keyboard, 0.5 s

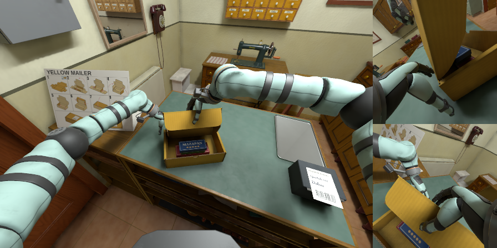R 20 349 386, -33 91 -23, -27 15 95, 55, tips 13 3 104, 18 70 105, 3 71 105. L -81 496 438, 14 96 -22, -98 10 -18, 81, tips 13 10 103, 18 -89 104, 3 -89 105. Base. Head 0 40. Camera 542, 0 71 70, 100 0 0

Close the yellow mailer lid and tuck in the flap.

R> d5 f3 s3 k6 e9 j5 x21 thumb 0 8 0 index -1 1 -1 middle 0 2 0
